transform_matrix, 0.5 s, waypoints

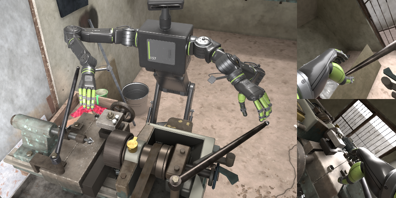R 573 -186 1123, 55 10 -83, 68 52 51, 73, tips 15 3 125, 21 90 126, 4 91 125, -12 92 122, -27 91 109. L 531 506 1224, 25 35 -90, -53 -73 -43, 62, tips 15 -8 125, 21 -85 126, 4 -85 125, -12 -86 122, -27 -88 109. Camera 1326 412 1940, -70 -29 -66, -35 94 -4
right matrix: -0.482 0.683 0.549 0.573 0.849 0.518 0.100 -0.186 -0.216 0.515 -0.830 1.123; gripper: 0.073; thumb: 0.015 0.003 0.125; index: 0.021 0.090 0.126; middle: 0.004 0.091 0.125; ring: -0.012 0.092 0.122; little: -0.027 0.091 0.109
left matrix: 0.809 -0.532 0.251 0.531 -0.588 -0.732 0.345 0.506 0.000 -0.427 -0.904 1.224; gripper: 0.062; thumb: 0.015 -0.008 0.125; index: 0.021 -0.085 0.126; middle: 0.004 -0.085 0.125; ring: -0.012 -0.086 0.122; little: -0.027 -0.088 0.109

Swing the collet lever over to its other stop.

right matrix: -0.482 0.683 0.549 0.573 0.849 0.518 0.101 -0.186 -0.216 0.515 -0.830 1.123; index: 0.021 0.091 0.126; ring: -0.013 0.091 0.122; little: -0.027 0.092 0.108
left matrix: 0.809 -0.532 0.250 0.547 -0.588 -0.732 0.345 0.518 0.000 -0.427 -0.904 1.179; gripper: 0.020; thumb: 0.015 -0.028 0.125; index: 0.021 -0.061 0.126; middle: 0.004 -0.061 0.125; ring: -0.012 -0.062 0.122; little: -0.027 -0.065 0.109
